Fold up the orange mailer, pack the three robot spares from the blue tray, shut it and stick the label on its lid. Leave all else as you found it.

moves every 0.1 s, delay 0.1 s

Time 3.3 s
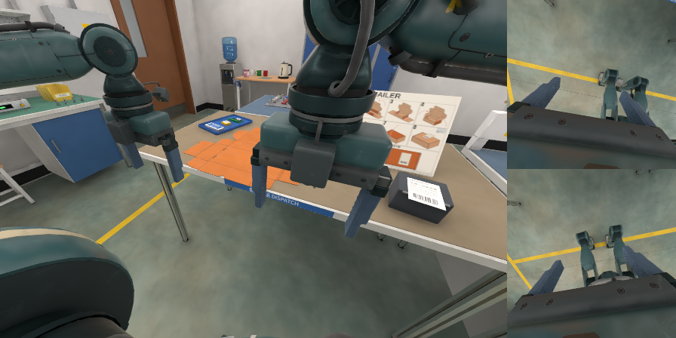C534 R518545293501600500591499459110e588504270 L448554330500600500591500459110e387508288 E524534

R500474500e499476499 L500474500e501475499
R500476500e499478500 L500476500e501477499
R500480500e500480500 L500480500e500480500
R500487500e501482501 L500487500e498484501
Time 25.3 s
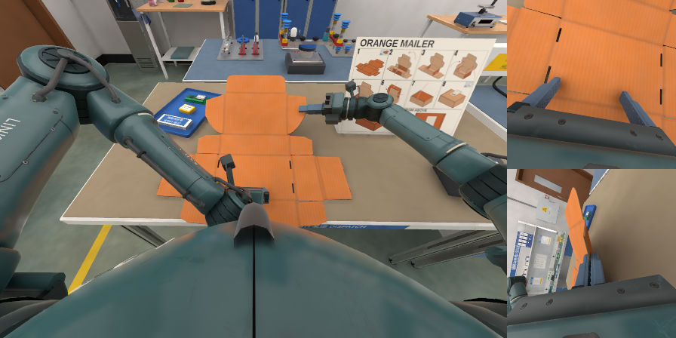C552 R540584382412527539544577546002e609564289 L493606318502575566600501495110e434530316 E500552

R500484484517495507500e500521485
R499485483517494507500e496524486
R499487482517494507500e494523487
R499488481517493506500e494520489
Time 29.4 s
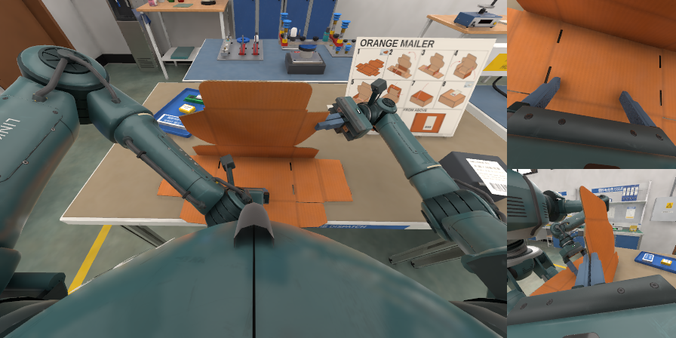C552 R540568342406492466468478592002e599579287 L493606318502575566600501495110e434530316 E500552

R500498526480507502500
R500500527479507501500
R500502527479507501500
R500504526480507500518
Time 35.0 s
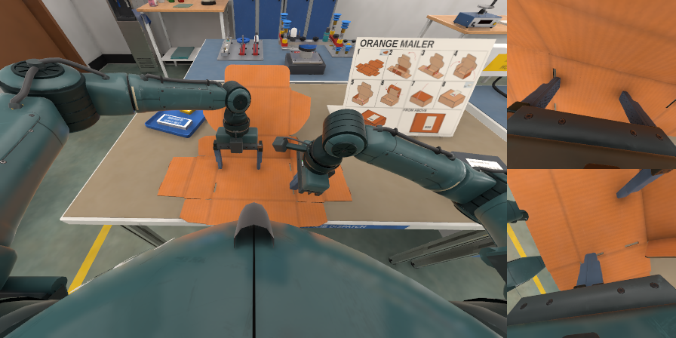C552 R526599314485598514508487599000e605567291 L489608340498599483600501497110e426534315 E500552

R472500454492499491500e460479536
R472502455492499491500e456477534
R474514464494499494500e461479526
R478526475496499497500e471490515
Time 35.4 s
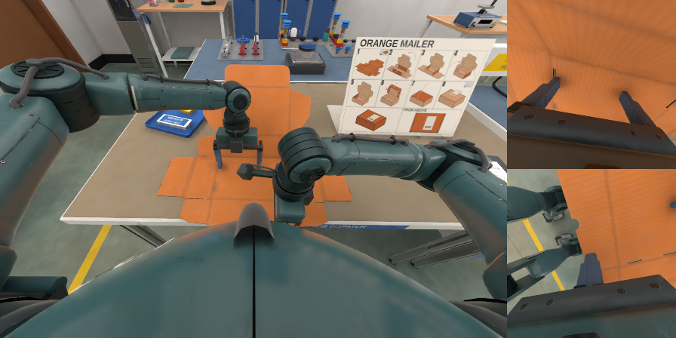C552 R515599294497600504505497600000e588561305 L489608340498599483600501497110e426534315 E500552

R486528488e485502505
R493522496
R498512500
hold
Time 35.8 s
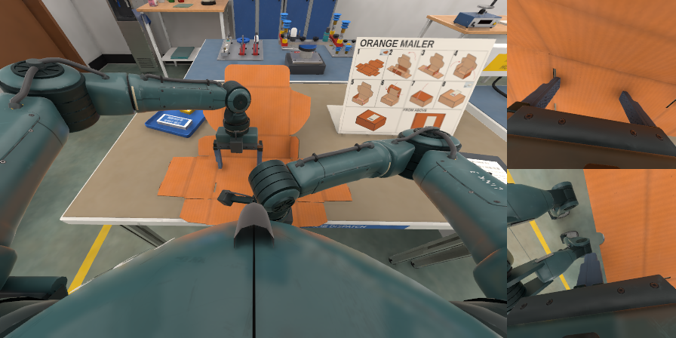C552 R508609287501600500504500600000e580560309 L489608340499599483600501497110e426534315 E500552

R500501501
hold
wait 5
R498501504
R497502507
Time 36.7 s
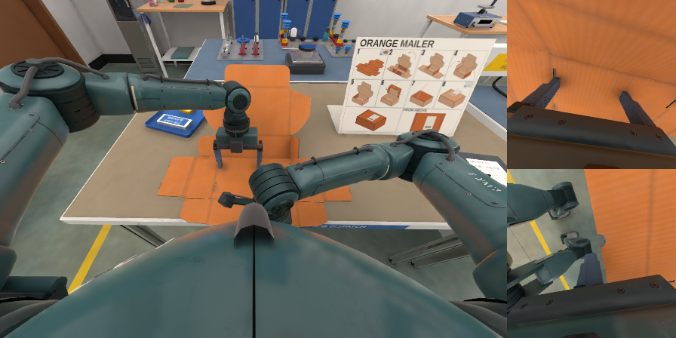C552 R508610287500600500504500600000e580560308 L489608340499599483600501497110e426534315 E500552

R497502509 L500507500
R499500509
R500497506
R500494504
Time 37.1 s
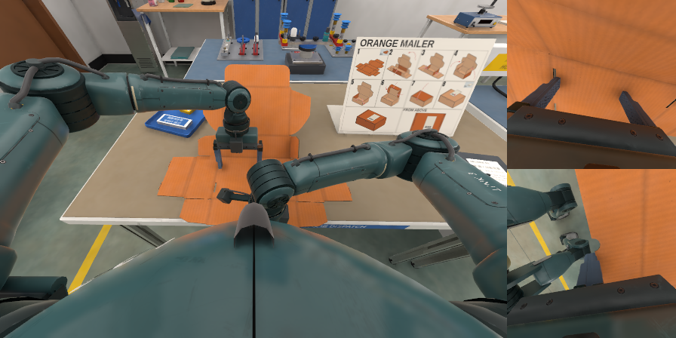C552 R507610290500600500504500600000e580560309 L489608340499599483600501497110e426534315 E500552

R500491504
R500489504
R500485506
R499481509500500501500
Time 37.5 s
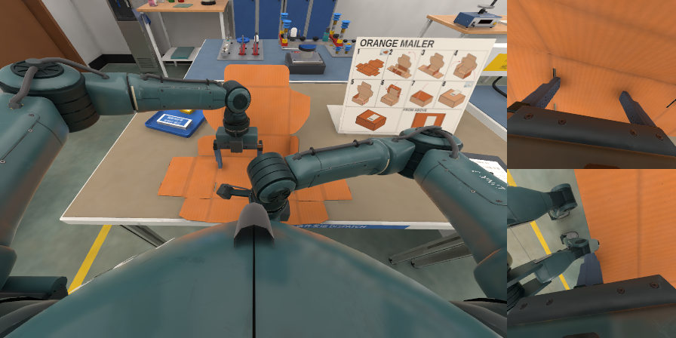C552 R507607291500600500504500600000e580558309 L489608340499599484600501497110e426534315 E500552

R499479513501500505500
R499479517501501510500
R499480522502501514500
R499482525502501516500
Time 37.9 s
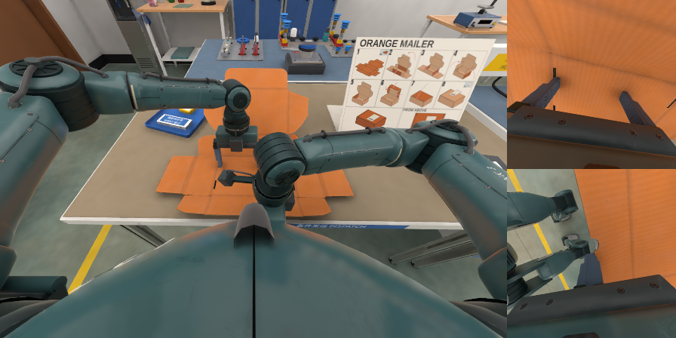C552 R507599294494600499503501600000e584555309 L489608341499599484600501497110e426533315 E500552

R499487525502501516500
R500491525501501514500
R500496526501501512500
R501500525501501510500
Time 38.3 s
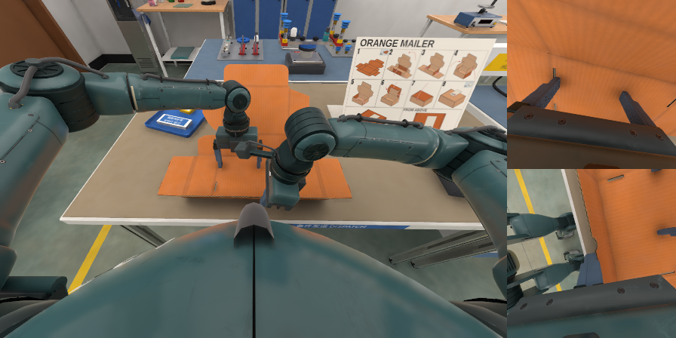C552 R507594302473596500504501600000e596555303 L489608341499599484600501497110e426534315 E500552

R507505524501500508500
R513508523501500506500
R514511522501501505500
R513513522500501504500
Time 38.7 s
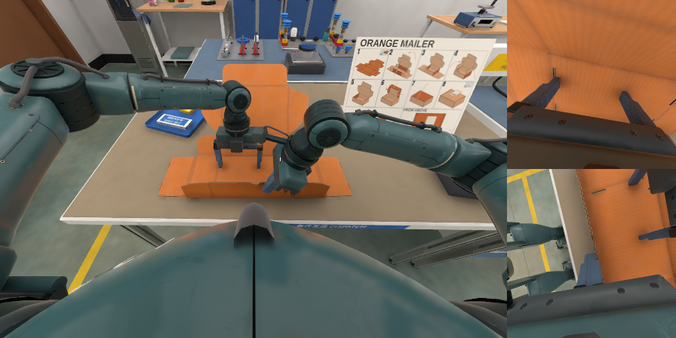C552 R510594311461592501503500600000e603557297 L489608341498599484600501497110e426534315 E500552

R512516522500501503500
R510516517500500502500
R511510490496499500500
R513502462491497498500e513496489
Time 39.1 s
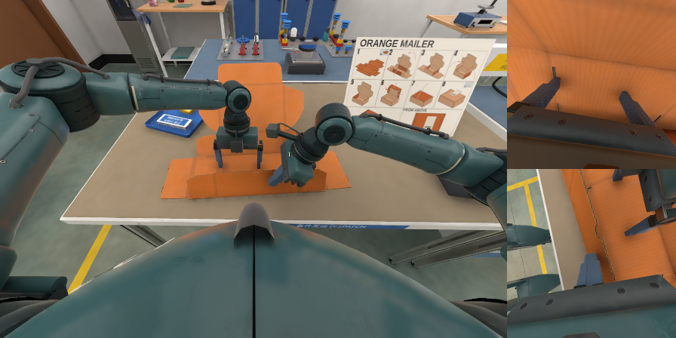C552 R514599319456590501503501600000e608559293 L489608341499599484600501497110e426534315 E500552

R516497448489495497500
R521497450489495497500
R534502464491496498500
R546508479494497500500
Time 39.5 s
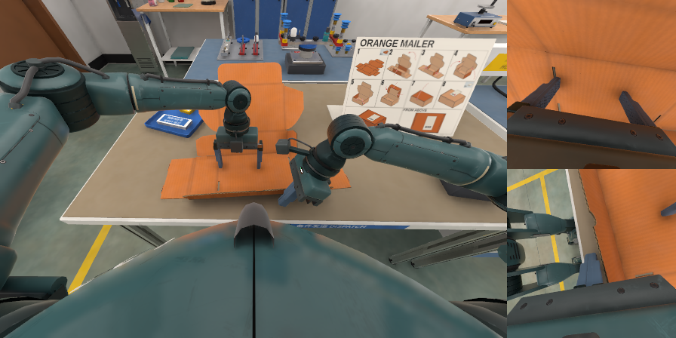C552 R520599301459590486498514599000e614557287 L489608340499599484600501497110e426534315 E500552

R553511489495498500500
R551511492496498500500
R532506496
R512502499499499500500
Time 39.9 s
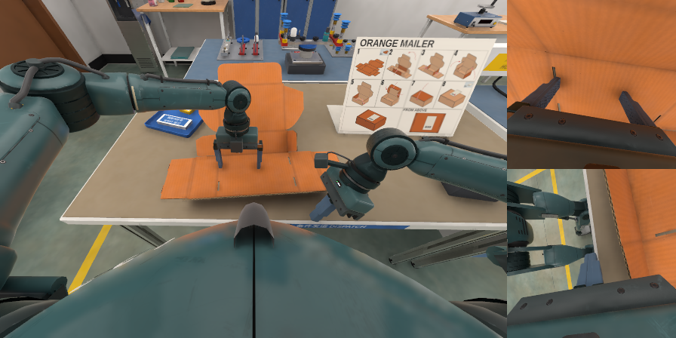C552 R540602294459589478495521598000e627551268 L489608340499599484600501497110e426534315 E500552

hold
hold
R502501517500498500500
R504502534500496500500
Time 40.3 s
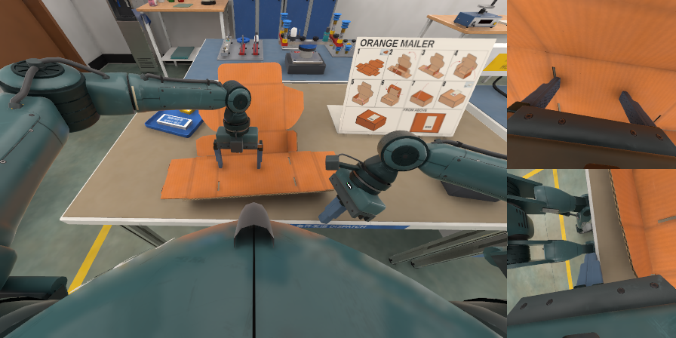C552 R543603294459589477494522597000e629550266 L489608340499599484600501497110e426534315 E500552

R505502543500494500500
R504501543500494500500e485504527
R499500542500496500500
R492500540500497499500
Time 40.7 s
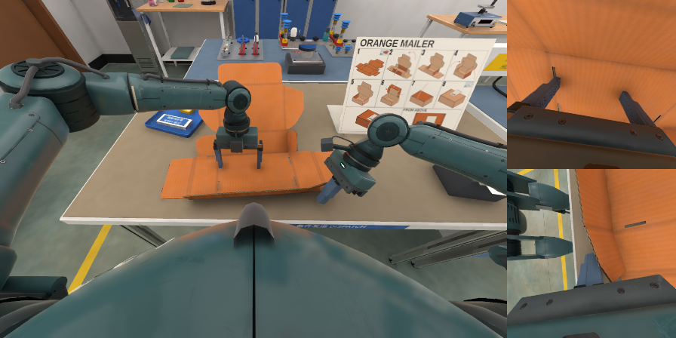C552 R545603309461588474486522597000e624553275 L489608340499599484600501497110e426534315 E500552

R480500534
R471500528
R464502517
R461505506
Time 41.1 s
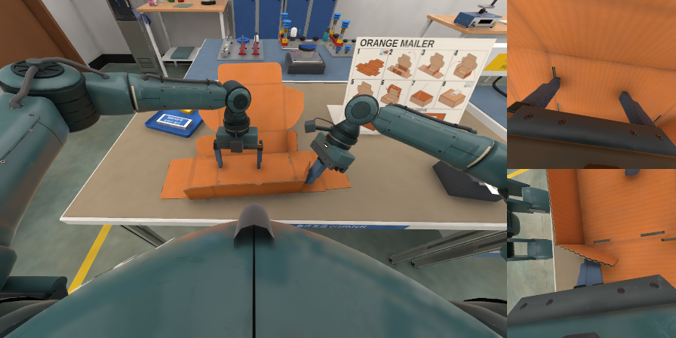C552 R539603323463589473484523596000e614556288 L489608340499599484600501497110e426534315 E500552

R466507494
R474508487
R482507483
R490504485
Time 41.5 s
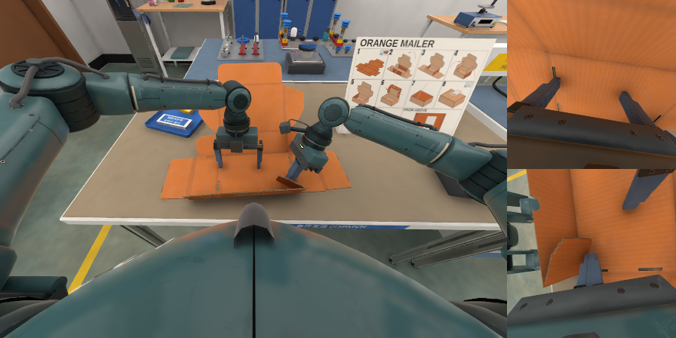C552 R525606323463589473484522596000e606559294 L489608340499599484600501497110e426534315 E500552

R505496501
R519490520e506490499
R528488529e506487500
R530488529e506489499
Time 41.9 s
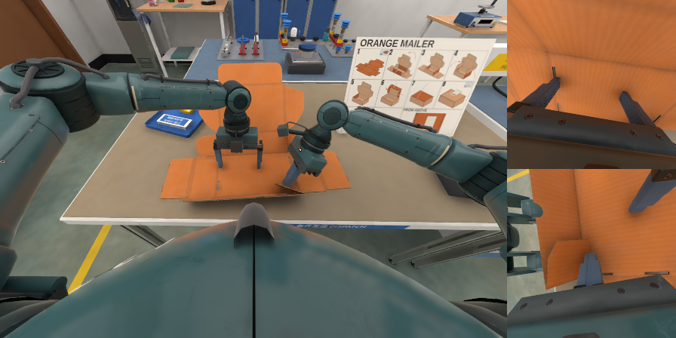C552 R526605323463589474484522596000e607558294 L489608340499599484600501496110e426534315 E500552

R531489528e505491499
R530489527500500500540e504491500
R519484521502500495540
R507479514505501489540
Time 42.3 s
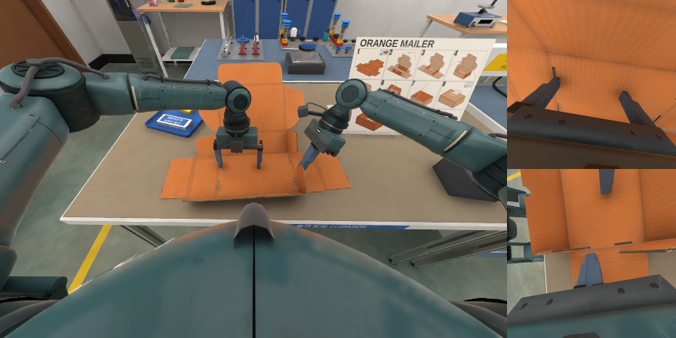C552 R539600334462589473484522596000e609554293 L489608340499599484600501496110e426534315 E500552

R499476510507501486540
R498477509507501485540
R494477508506501485540
R491478507506501486540
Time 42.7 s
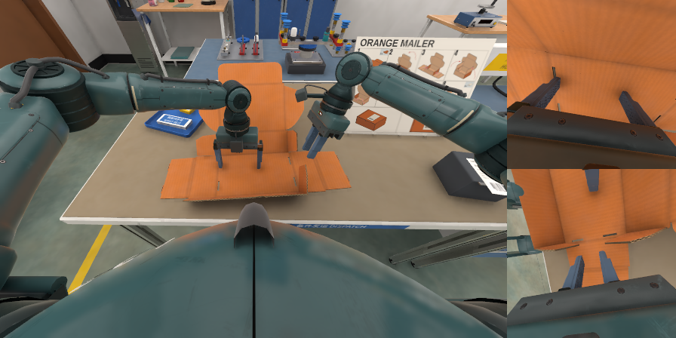C552 R540590339478596481489516598034e606547298 L489608340498599484600501496110e426534315 E500552

R488479505506501486540
R486481503506501487540
R490488502504501492540
R496496501501501497540
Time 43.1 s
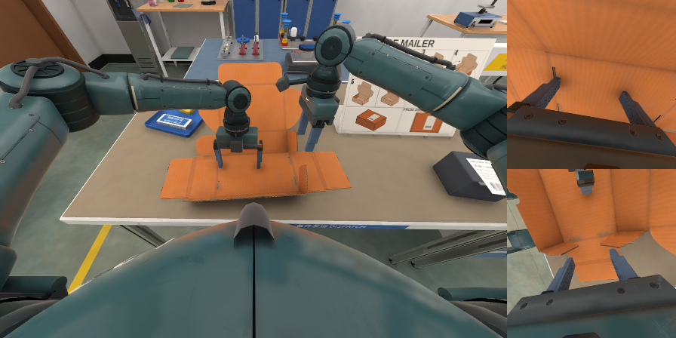C552 R536581341498599490493510599070e597540305 L489608340499599484600501496110e426534315 E500552

hold
hold
hold
hold
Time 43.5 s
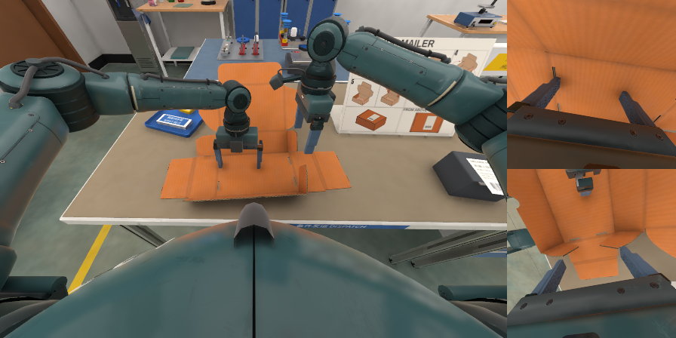C552 R535579341500600491494509599106e596539306 L489608340499599484600501496110e426534315 E500552

hold
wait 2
R498508509498500500500
R496515515497500500500
R496518512
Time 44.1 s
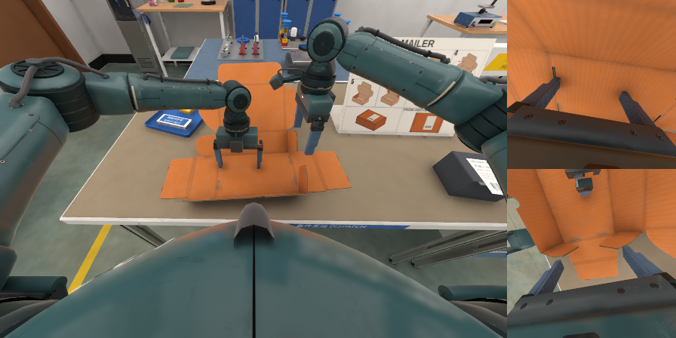C552 R534580343500600490494510599110e595539307 L489608341499599484600501496110e426534315 E500552

R499514504
R500508496
R501505489
R501505486
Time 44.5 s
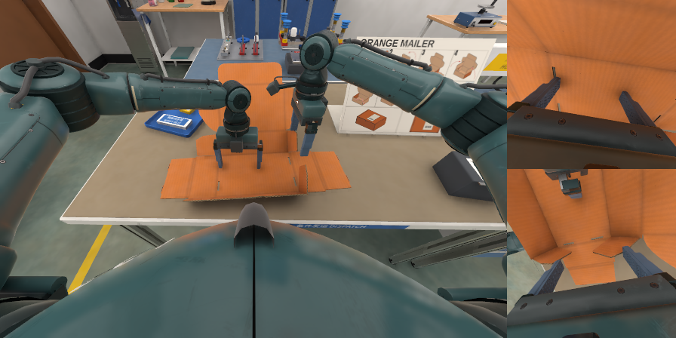C552 R534585345500599489494511599110e593542307 L489608340499599484600501496110e426534315 E500552

R502505485
R502505485e507500496
R502505485496500499500
R502506486494500499500
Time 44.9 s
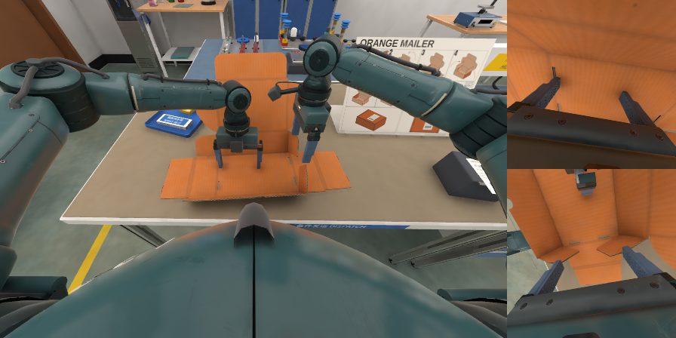C552 R534586340500600491494509599109e597542305 L489608341499599484600501496110e426534315 E500552

R501507487
R501509491501500500500
R501510496506500500487
R500510501505500500500
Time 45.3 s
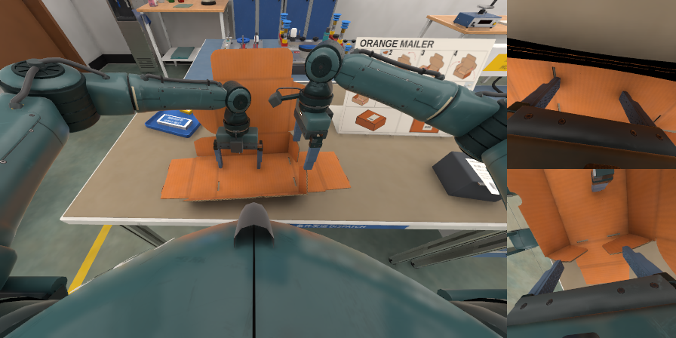C552 R534587335500599489494511599109e599543304 L489608341499599484600501496110e426534315 E500552

R500508503501500500476 L499504498499500498500
R500508503 L497490498502498492500
R500508502499500500479 L493475497505496486460e462487488
R500509503 L482469499507495483460
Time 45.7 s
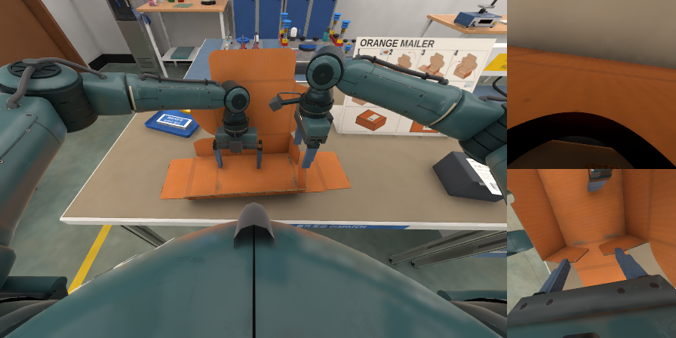C552 R534588335500600494494506600081e599543303 L489607340502599485600497497110e423533314 E500552

R500509503500500500480 L471476499506495483460
R500510504502500500500 L461483499506495483460
R500510503504500500483 L457487499507495483460
R500512503506500500500 L457488499507496483460
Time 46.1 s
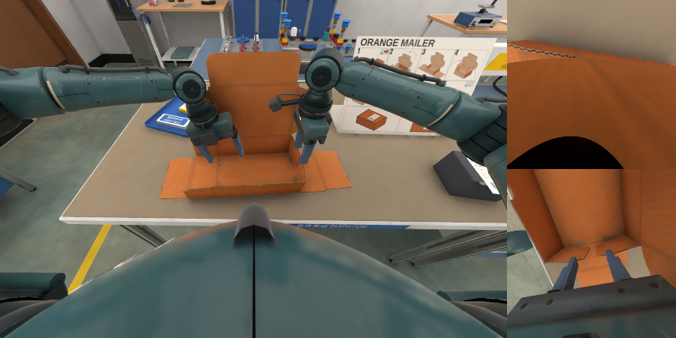C552 R534590337500600495494505600051e600544303 L478596339527596495596473503082e400530303 E500552

R500511503507500500490 L457488500507496484460
R500510501505500500500 L459489505507495484460e462506453
R501508498 L463491512507495485460
L476495529507495490460
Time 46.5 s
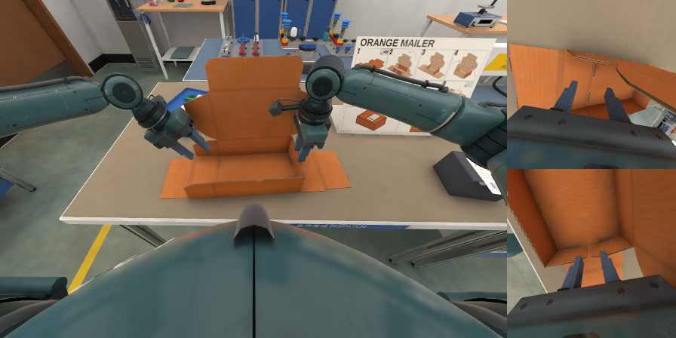C552 R534592338500600505494495600031e601545302 L460591339549587508587451505046e379534283 E500552

L488499545507495494463
L497504553507495495500
R500508498 L501510551507494495500
R500510498 L510524536506495494500e514514518
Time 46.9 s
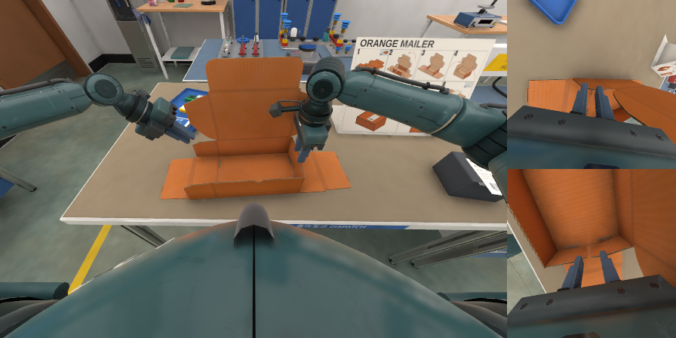C552 R534592338500600506494494600031e601545302 L453591355558579520580440505010e379538282 E500552

R501513498 L516534520505496493500
R501513498498500500500 L512528508
hold
hold
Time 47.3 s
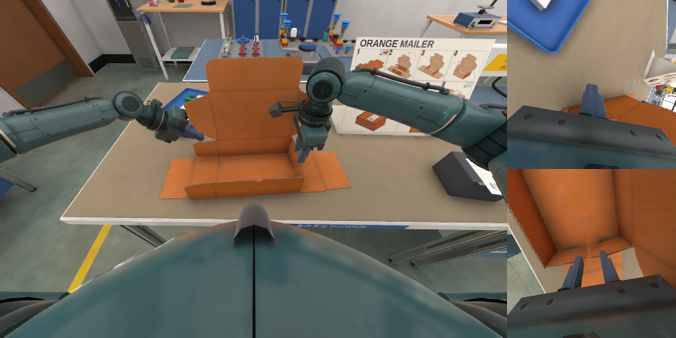C552 R534592338500600506494494600031e602545302 L457601365563572528574433504000e384544288 E500552

hold
L501501501
hold
L501502491499501500500
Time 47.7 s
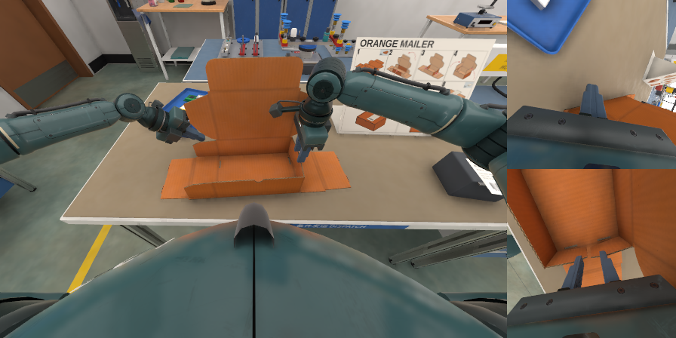C552 R534592338499600506494493600031e602545302 L458601365563572529574433504000e384544288 E500552

L500504473497502500500
L501506461497502501500
L504506461498502503500
L508505470500500508500
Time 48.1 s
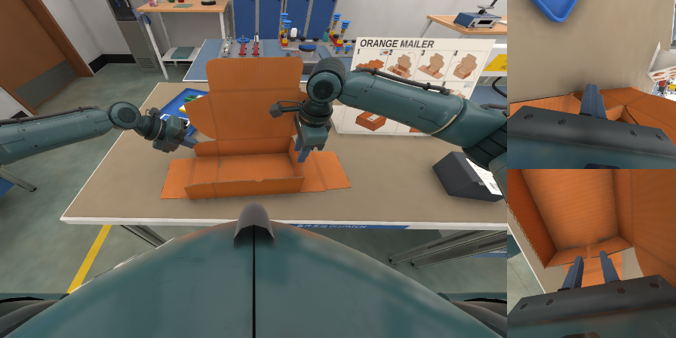C552 R534592338499600507494493600031e602545302 L458603354563574525575434505000e380544283 E500552

L511504480502497513500e500483503
L514503487504496516500e508485513
L517503491505496518500e512488519
L519503494504496518500
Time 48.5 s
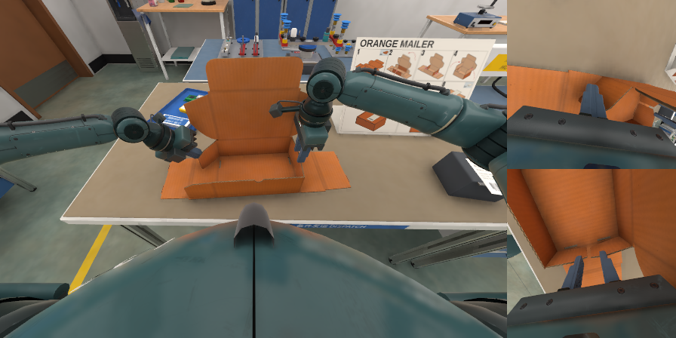C552 R534592338499600506494494600031e602545302 L462604345547583531586449505000e379539283 E500552

L520503495502497519500
L523503497501499519500
L526505499500500519500
L531508502499500518500
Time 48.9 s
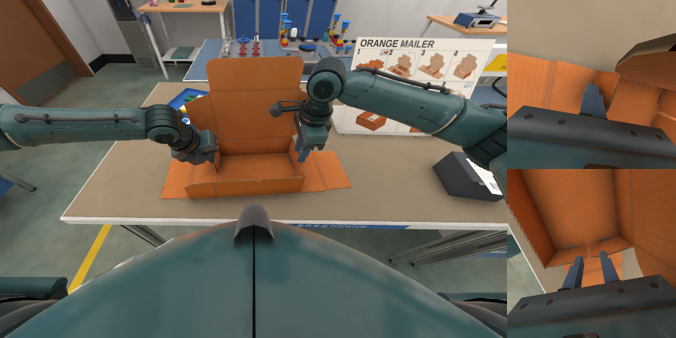C552 R535592338500600507494493600031e602545302 L470604344522591536596474506000e389535295 E500552

L532511508498500517500
L526509514498500514500
R501513498 L519507517499500510500
Re500505499 L503502507497500505500e515495507
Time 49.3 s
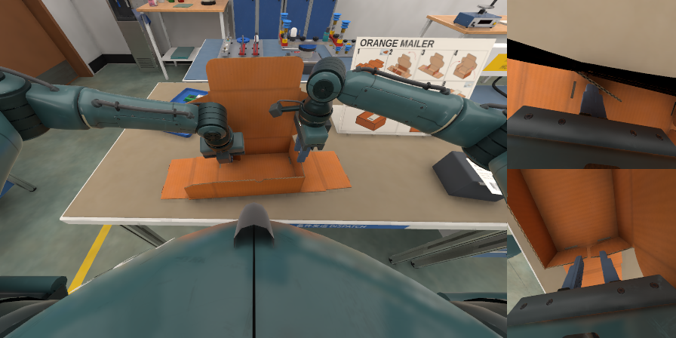C552 R534592338499600506494494600031e602545302 L482607347501594534600497507000e410534309 E500552

L483494488493500502500
L469488473490500500500
L466487466489501499500
L465490465488500499500
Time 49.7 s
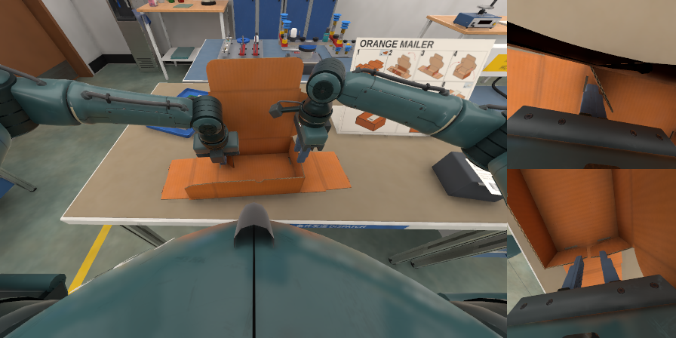C552 R534592338499600506494493600031e602545302 L474604341498597525600500507000e408531308 E500552

L462495467488500499500
L460498469488500499500e464497471
L459500471488500499500e466498469
L467501467487500499500e474500473
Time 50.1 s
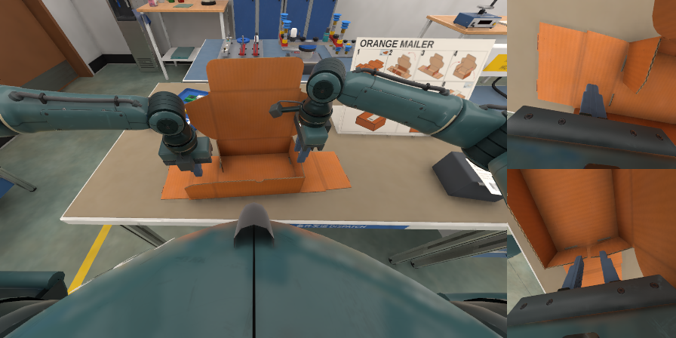C552 R534592338499600506494493600031e602545302 L459601327500600509600500507000e392529298 E500552

L479502461485500499500
L492503456483500500500
L501504454482500500500
L514506463485500499500
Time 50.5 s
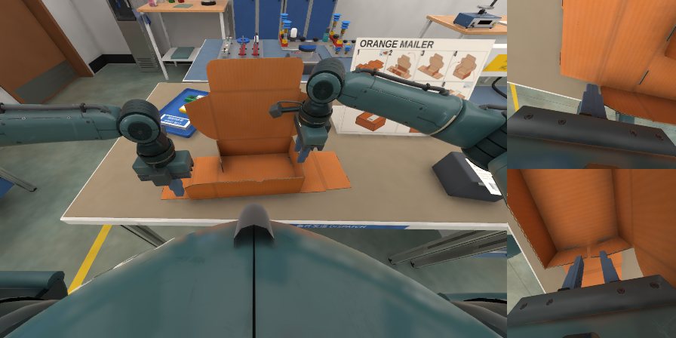C552 R534592338499600506494493600031e602545302 L451602310501599487600500507000e383530288 E500552

L530508479491500499500
L533507502
L521504525e525500523
Re500503500 L513501540e520497519
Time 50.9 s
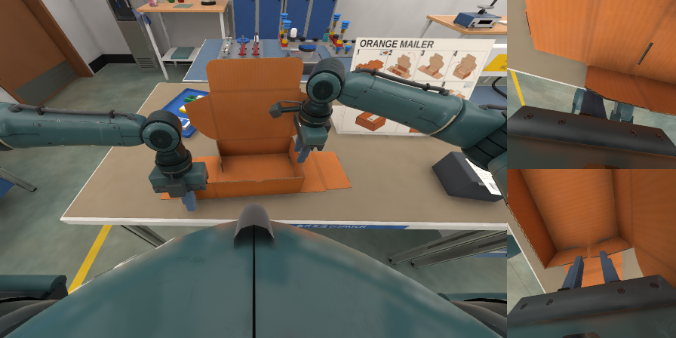C552 R534592338499600506494494600031e602545302 L461605304502597476600500506000e389533295 E500552

L515499543e524498519
L524499537
L533501527
L538504515
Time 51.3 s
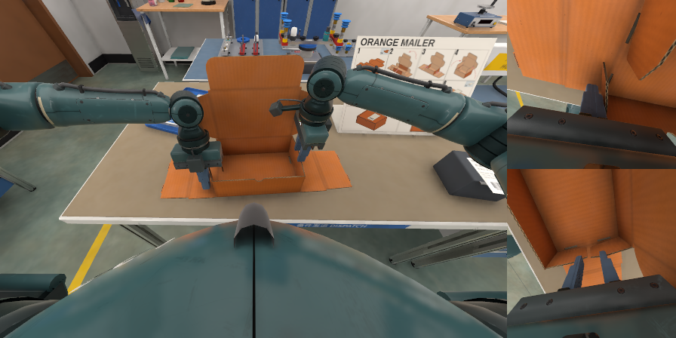C552 R534591338499600507494493600030e602544302 L469604320502597476600500507000e399531303 E500552

L538507504500500500500
L532509494
L523508488
L505502496501500500500
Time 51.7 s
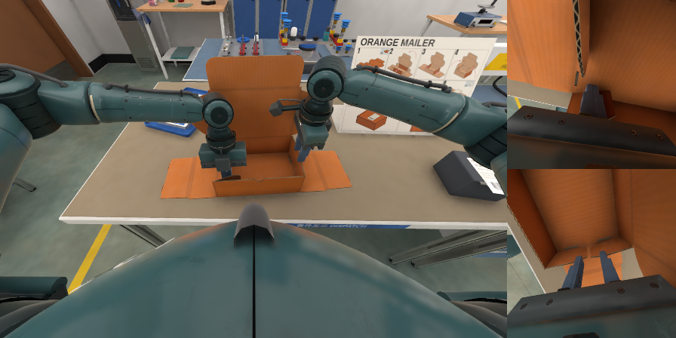C552 R534591338499600507494493600031e602544302 L483606320501597476600500507000e412534311 E500552

L481494513503500500500e484492493
L463488527505500500500e473488487
L456486531505500500500e470488484
L454490525505500501500e470491482
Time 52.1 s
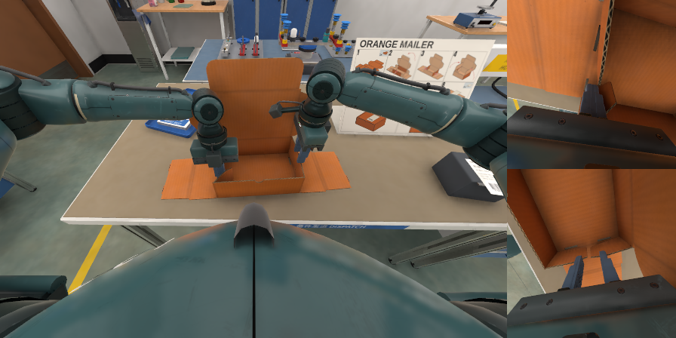C552 R534592338499600507494493600031e602544302 L475604326501598482600500507000e408533309 E500552

L451493516506500501500e466493477
L448497507506500501500e463496472
L447498503506500500500e462497467
L447499501506500500500
